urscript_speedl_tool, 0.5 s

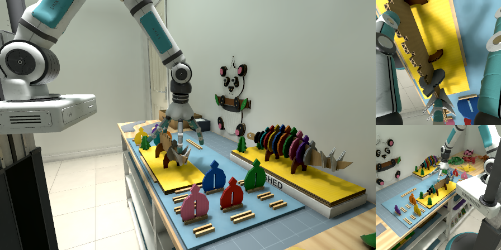R -38 229 764, -7 99 15, 66 16 -74, 158, tips 0 -92 146, 111 -36 131, 53 73 147, -53 73 147, -109 -35 133. Base. Camera 371, 0 22 97, 100 1 0

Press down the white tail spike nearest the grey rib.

speedl(in_tool([-0.001, 0.002, 0.010, 0.04, 0.00, 0.00]), a=5)
rq_move(13)
set_thumb([0.000, 0.002, 0.000])
set_index([0.000, 0.000, 0.000])
set_middle([0.000, 0.000, 0.000])
set_ring([0.000, 0.000, 0.000])
set_little([0.000, 0.000, 0.000])
set_base([0.000, 0.000, 0.000])
